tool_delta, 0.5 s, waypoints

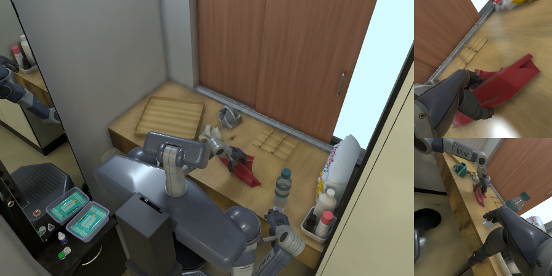R 233 1303 758, -3 98 21, -11 -21 97, 96, tips 15 -12 123, 21 105 125, 4 106 125, -13 107 122, -28 104 102. L 129 1422 1184, 1 100 1, -82 1 -57, 65, tips 15 -10 125, 21 -89 126, 4 -90 125, -13 -90 121, -28 -90 109. Base. Camera 2235, -1 72 70, 100 1 0

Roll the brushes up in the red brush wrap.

R500500500t500500500i500501500m500500500r500500500l500500500 L500500500500500500472t500485498i500512499m500512499r500505500l500511500 B500500500
